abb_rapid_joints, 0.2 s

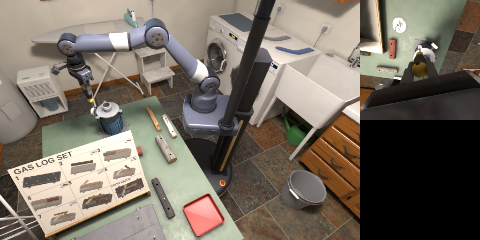R joints -14 50 39 0 91 139, 641 152 1133, 0 1 -100, 83 -56 0, 31. Torso joints 572. Base. Camera 197 848 1724, 0 -68 -74, -100 -4 5
MoveAbsJ [-14.5,50.5,38.7,0.5,90.7,138.8], vmax, fine, tool0;
g_MoveTo 31.1;
Set_torso [571.9];
Set_base [0.0,0.0,0.0];

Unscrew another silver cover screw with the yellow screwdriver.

MoveAbsJ [-14.5,50.8,39.3,0.5,89.9,127.3], vmax, fine, tool0;
g_MoveTo 21.6;
